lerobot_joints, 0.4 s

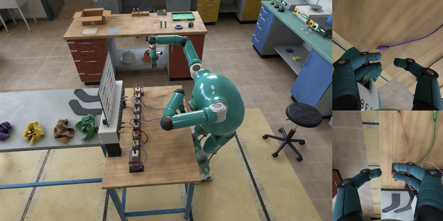R joints 95 114 -60 100 111 -100 -75, 394 -494 274, 1 1 -100, 1 100 1, 24, tips 0 -21 130, 12 20 130, -12 20 130. L joints 106 32 -74 131 87 -90 -109, 265 -11 99, 0 0 -100, 62 -78 1, 24, tips 0 21 129, 12 -20 130, -12 -20 130. Torso joints 419. Base. Camera 544 1111 1300, -11 -70 -70, -99 17 -1
{"right_j1.pos": 94.9, "right_j2.pos": 113.6, "right_j3.pos": -59.6, "right_j4.pos": 100.3, "right_j5.pos": 110.6, "right_j6.pos": -99.8, "right_j7.pos": -75.0, "right_grip.pos": 19, "right_thumb_x.pos": 0.0, "right_thumb_y.pos": -21.0, "right_thumb_z.pos": 129.6, "right_index_x.pos": 11.5, "right_index_y.pos": 20.2, "right_index_z.pos": 130.3, "right_middle_x.pos": -11.5, "right_middle_y.pos": 20.3, "right_middle_z.pos": 130.3, "left_j1.pos": 106.5, "left_j2.pos": 31.8, "left_j3.pos": -74.3, "left_j4.pos": 131.3, "left_j5.pos": 87.4, "left_j6.pos": -90.3, "left_j7.pos": -109.4, "left_grip.pos": 19, "left_thumb_x.pos": 0.0, "left_thumb_y.pos": 21.1, "left_thumb_z.pos": 129.3, "left_index_x.pos": 11.5, "left_index_y.pos": -20.2, "left_index_z.pos": 130.1, "left_middle_x.pos": -11.5, "left_middle_y.pos": -20.0, "left_middle_z.pos": 130.1, "t1.pos": 418.5, "forward.pos": 0.0, "left.pos": 0.0, "turn_left.pos": 0.0}

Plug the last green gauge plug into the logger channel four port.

{"right_j1.pos": 94.9, "right_j2.pos": 113.7, "right_j3.pos": -59.6, "right_j4.pos": 100.3, "right_j5.pos": 110.7, "right_j6.pos": -99.9, "right_j7.pos": -75.0, "right_grip.pos": 19, "right_thumb_x.pos": 0.0, "right_thumb_y.pos": -21.8, "right_thumb_z.pos": 128.8, "right_index_x.pos": 11.5, "right_index_y.pos": 20.1, "right_index_z.pos": 130.3, "right_middle_x.pos": -11.5, "right_middle_y.pos": 20.3, "right_middle_z.pos": 130.4, "left_j1.pos": 106.5, "left_j2.pos": 31.7, "left_j3.pos": -74.3, "left_j4.pos": 131.5, "left_j5.pos": 87.3, "left_j6.pos": -90.3, "left_j7.pos": -109.2, "left_grip.pos": 19, "left_thumb_x.pos": 0.0, "left_thumb_y.pos": 21.4, "left_thumb_z.pos": 129.4, "left_index_x.pos": 11.5, "left_index_y.pos": -20.3, "left_index_z.pos": 130.1, "left_middle_x.pos": -11.5, "left_middle_y.pos": -20.1, "left_middle_z.pos": 130.0, "t1.pos": 418.5, "forward.pos": -2.9, "left.pos": -63.0, "turn_left.pos": -9.2}
